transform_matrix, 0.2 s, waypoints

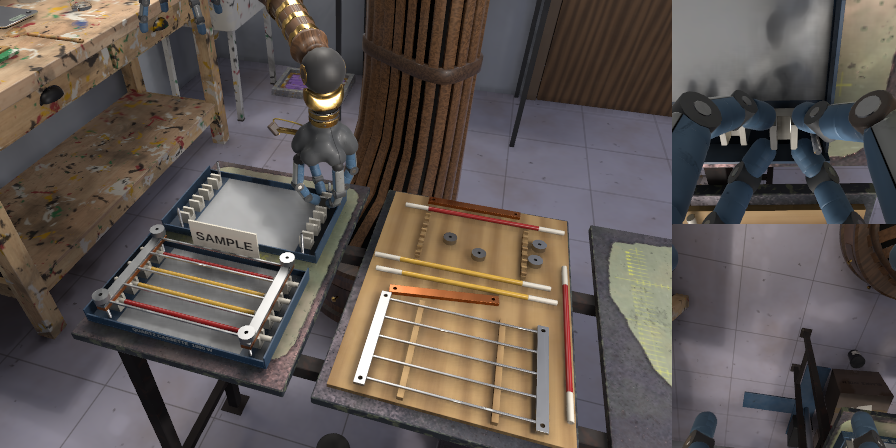R 462 -354 236, 0 0 -100, 0 100 0, 195, tips 0 -110 179, 109 0 179, 0 109 179, -109 0 179. L 501 316 43, 0 0 -100, -21 -98 0, 26, tips 0 23 177, 23 0 177, 0 -23 177, -23 0 178. Camera 1049 1027 730, -48 -59 -65, -77 63 -1
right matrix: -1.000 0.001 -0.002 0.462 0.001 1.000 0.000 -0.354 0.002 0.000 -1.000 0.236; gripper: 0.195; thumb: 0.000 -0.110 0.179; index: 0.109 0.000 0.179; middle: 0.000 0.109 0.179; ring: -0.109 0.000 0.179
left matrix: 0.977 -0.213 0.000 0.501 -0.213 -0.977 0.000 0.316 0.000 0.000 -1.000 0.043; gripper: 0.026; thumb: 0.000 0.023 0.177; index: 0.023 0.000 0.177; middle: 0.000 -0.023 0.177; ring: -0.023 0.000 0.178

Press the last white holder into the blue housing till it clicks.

right matrix: -1.000 0.002 -0.003 0.462 0.002 1.000 -0.002 -0.353 0.003 -0.002 -1.000 0.237
left matrix: 0.980 -0.200 0.004 0.500 -0.200 -0.980 -0.005 0.316 0.005 0.004 -1.000 0.029; gripper: 0.011; thumb: 0.000 0.008 0.170; index: 0.001 0.000 0.165; middle: 0.000 -0.001 0.164; ring: 0.000 0.000 0.165
